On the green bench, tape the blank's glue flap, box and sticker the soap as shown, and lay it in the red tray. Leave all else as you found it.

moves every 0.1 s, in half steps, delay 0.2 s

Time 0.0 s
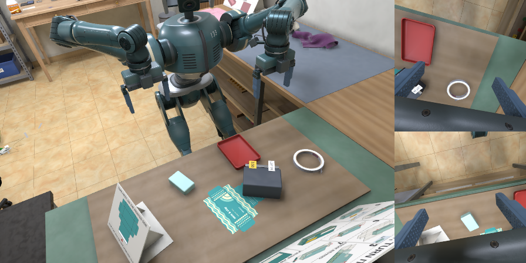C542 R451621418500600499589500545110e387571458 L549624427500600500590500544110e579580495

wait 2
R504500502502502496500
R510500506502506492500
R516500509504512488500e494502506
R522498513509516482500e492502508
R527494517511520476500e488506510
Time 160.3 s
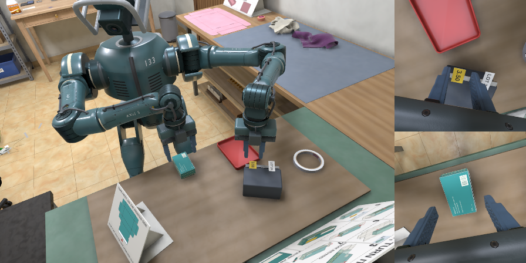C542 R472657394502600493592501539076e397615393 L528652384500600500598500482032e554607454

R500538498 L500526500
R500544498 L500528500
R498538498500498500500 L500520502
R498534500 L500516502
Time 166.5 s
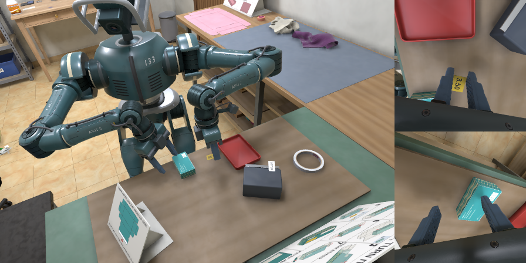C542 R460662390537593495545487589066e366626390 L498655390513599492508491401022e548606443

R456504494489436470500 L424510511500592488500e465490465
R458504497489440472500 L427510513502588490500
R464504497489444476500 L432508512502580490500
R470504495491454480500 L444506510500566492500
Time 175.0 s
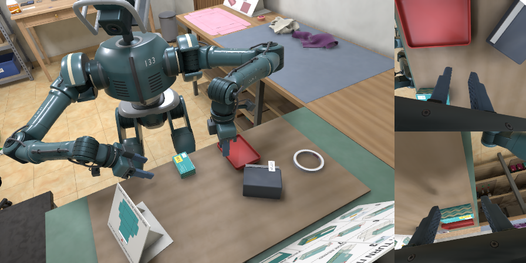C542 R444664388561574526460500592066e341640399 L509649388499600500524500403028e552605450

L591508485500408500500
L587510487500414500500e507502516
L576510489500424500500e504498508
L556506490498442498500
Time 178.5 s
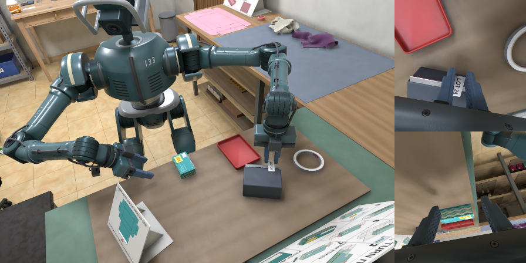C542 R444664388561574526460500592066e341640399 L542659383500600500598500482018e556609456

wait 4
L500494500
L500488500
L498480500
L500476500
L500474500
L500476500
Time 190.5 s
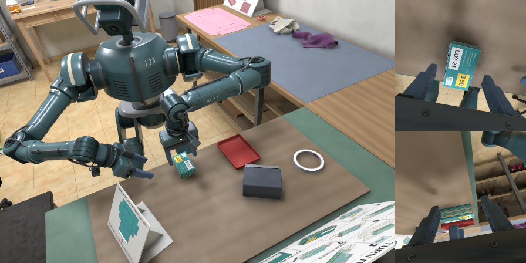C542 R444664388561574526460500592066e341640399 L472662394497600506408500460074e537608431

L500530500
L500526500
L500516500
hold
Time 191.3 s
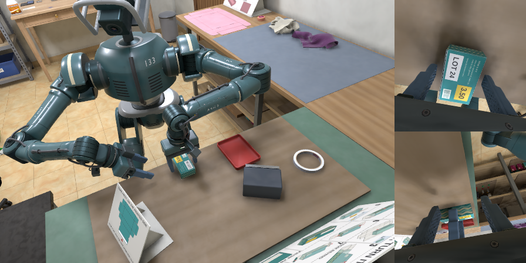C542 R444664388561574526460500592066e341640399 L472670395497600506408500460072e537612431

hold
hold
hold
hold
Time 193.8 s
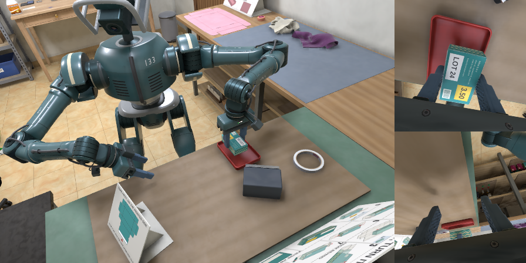C542 R444664388561574526460500592066e341640399 L517660408497600506409500458050e560611466

hold
hold
L498518498
L498536498
L498538500
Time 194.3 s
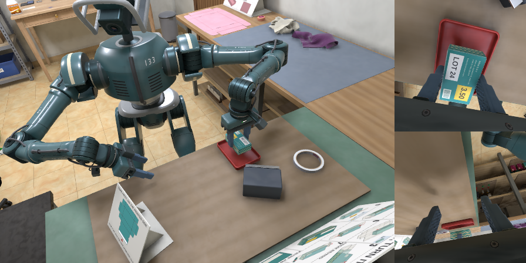C542 R444664388561574526460500592066e341640399 L520660408497600506409500458050e560612468

L500530500
L500520500
L500512500
L500506500
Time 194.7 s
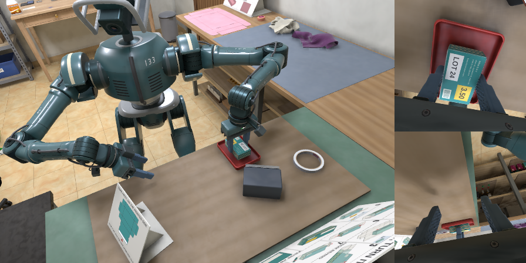C542 R444664388561574526460500592066e341640399 L519667408497600507409500458050e560614468

hold
L500500500
hold
L500500500500500500512
hold
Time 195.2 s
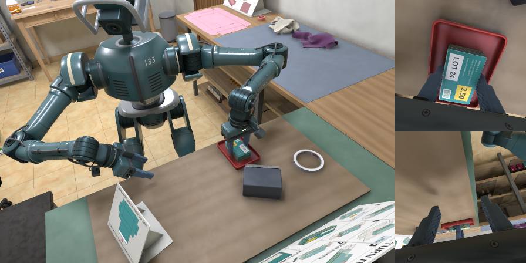C542 R444664388561574526460500592066e341640399 L519669408497600506409500458050e560615468

hold
hold
hold
hold
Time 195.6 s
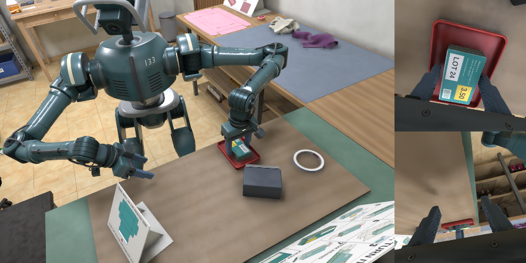C542 R444664388561574526460500592066e341640399 L519669408497600506409500458062e560615469

R500498500 L500498500
R496488500 L500480500
R490474502 L500460500
R484458503 L500446500
R482448503 L500440500
R480444501 L500430500e496476494
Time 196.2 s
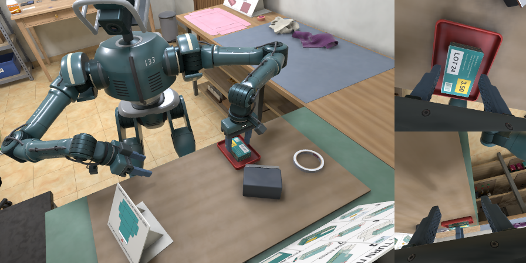C542 R442660388561574526460500592066e341639399 L519663408497600506409500458062e560614469

R482448503 L500426500e496474494
R486460504 L500434500e496478494
R492474502 L498452500e496482494
R496486500 L500476500
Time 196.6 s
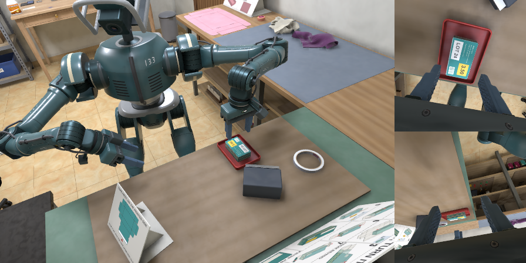C542 R438649389561574526460501592066e338634399 L519649408497600506409500458062e560609468

L500492500
R500500500 L500500500
hold
hold
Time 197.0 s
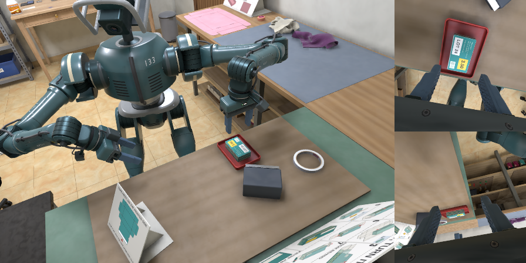C542 R437646389561574526460500592066e338632399 L519644408497600506409500458062e559607467

hold
hold
hold
hold
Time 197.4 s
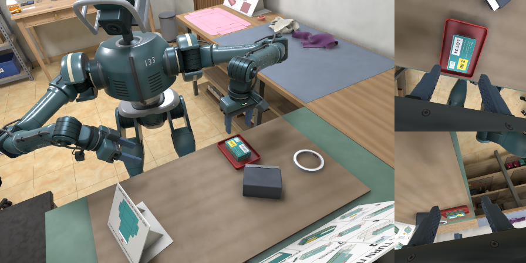C542 R437647389561574526460500592066e338633399 L519644408497600506409500458062e559607467

hold
hold
hold
hold
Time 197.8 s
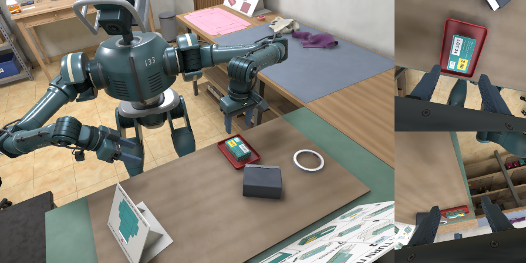C542 R437647389561574526460500592066e338633399 L519644408497600506409500458062e559607467

done
